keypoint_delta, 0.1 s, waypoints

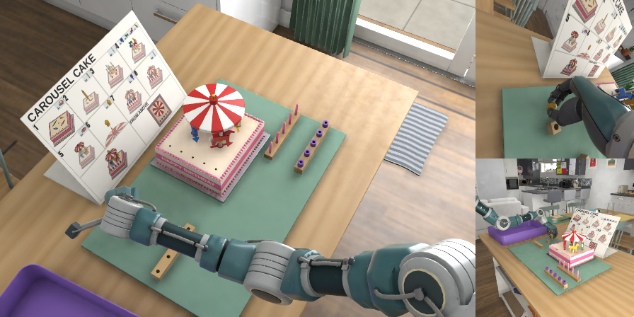R -280 1092 573, 1 100 2, -34 -2 94, 9, tips 15 35 124, 25 57 125, 5 60 125, -9 41 57, -21 41 53. Base. Camera 1143, 0 82 57, 100 0 0

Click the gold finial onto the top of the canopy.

R500436501497500507503500491t503526489i497489496m501487494r499501499l500501498 B499500500
